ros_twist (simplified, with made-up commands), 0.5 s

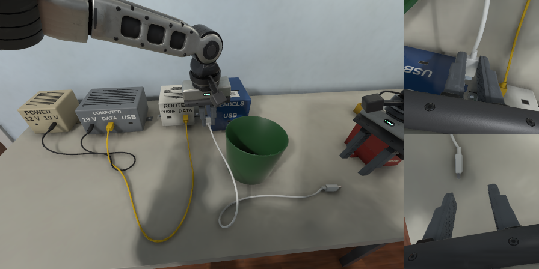R 468 -264 874, -12 23 -97, 89 45 0, 41. L 539 89 883, 13 -5 -99, -27 96 -8, 15. Base. Head 12 41. Camera 123 18 1196, 74 16 -65, 21 -98 0

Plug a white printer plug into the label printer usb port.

right_twist: {linear: {x: -0.001, y: 0.000, z: 0.000}, angular: {x: 0.00, y: 0.01, z: -0.01}}
right_gripper: {position: 0.041}
left_twist: {linear: {x: 0.048, y: -0.134, z: -0.046}, angular: {x: 0.14, y: 0.00, z: 0.06}}
left_gripper: {position: 0.000}
cmd_vel: {linear: {x: 0.000, y: 0.000}, angular: {z: 0.000}}
head: {pan: 0.00, tilt: 0.00}
